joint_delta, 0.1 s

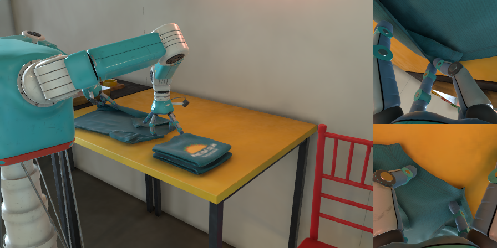R joints 101 41 -110 90 -74 57 56, 493 -152 14, 0 1 -100, -100 -10 0, 71, tips 0 -42 123, 96 0 108, 0 42 123, -96 0 109. L joints 77 58 -86 127 -139 85 -73, 472 228 48, 59 16 -79, -77 -19 -61, 0, tips 0 6 125, 76 0 122, 0 -5 127, -82 0 119. Torso joints 378. Base. Camera -354 -1146 534, 65 67 -36, 71 -70 -1

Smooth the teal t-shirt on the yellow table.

R500500498502497497503501t500501500i501500500m500500501r500500500 L485491486513450515526500t500487492i500500500m500521489r498500498 B500500500
